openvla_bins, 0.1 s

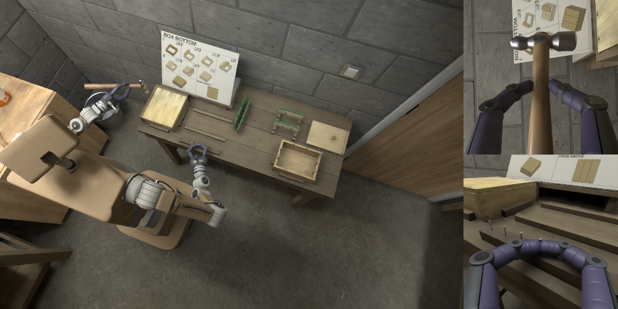R -194 -62 1453, -16 -89 44, 99 -16 4, 0, tips 0 -7 129, 0 6 130. L -537 -349 1358, 72 -66 22, 1 32 95, 15, tips 0 16 146, 0 -16 146. Base. Camera 1385, -1 -31 -95

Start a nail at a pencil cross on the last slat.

128 127 125 128 128 128 0 128 129 128 128 128 128 128 128 128 128 128 128 1 128 128 128 128 128 128 128 128 128
